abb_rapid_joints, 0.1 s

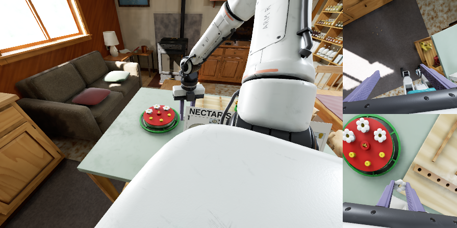R joints -9 137 -42 112 -40 39 35, 274 -540 98, -1 0 -100, -81 -58 1, 35. L joints 145 23 -124 73 -42 99 -141, 464 177 409, 0 0 -100, 0 -100 0, 128. Torso joints 397. Base. Head -62 40. Camera 110 -75 526, 36 -68 -64, -88 -47 0
T_ROB_R: MoveAbsJ [-8.6,137.1,-42.3,111.5,-40.5,38.5,34.6], vmax, fine, tool0;
T_ROB_R: g_MoveTo 34.6;
T_ROB_L: MoveAbsJ [145.0,23.5,-124.0,73.5,-42.0,99.5,-141.3], vmax, fine, tool0;
T_ROB_L: g_MoveTo 128.0;
Set_torso [396.8];
Set_base [0.0,0.0,0.0];
Set_head [-62.0,40.0];

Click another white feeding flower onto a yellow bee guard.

T_ROB_R: MoveAbsJ [-16.0,134.4,-29.9,105.4,-42.4,42.7,38.6], vmax, fine, tool0;
T_ROB_R: g_MoveTo 1.5;
T_ROB_L: MoveAbsJ [144.9,23.6,-124.0,73.7,-42.0,99.3,-141.3], vmax, fine, tool0;
Set_torso [398.2];
Set_base [-0.1,0.0,0.0];
